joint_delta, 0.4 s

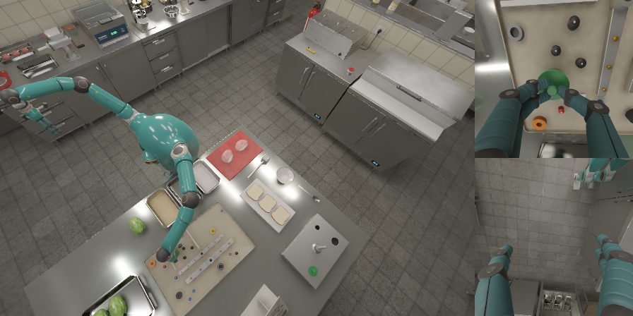R joints -3 147 14 63 -36 106 85, 386 -456 444, 0 0 -100, 0 100 0, 126, tips 0 -75 146, 12 74 147, -12 74 147. L joints 102 80 -116 65 -58 69 66, 502 530 74, -1 -4 -100, 32 95 -4, 9, tips 0 14 146, 12 -13 147, -12 -12 147. Torso joints 471. Base. Camera 338 814 1444, -40 -23 -89, -58 81 5

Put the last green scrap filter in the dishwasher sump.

L566522501499488570504491t500491496i500507497m500506498 B500500500
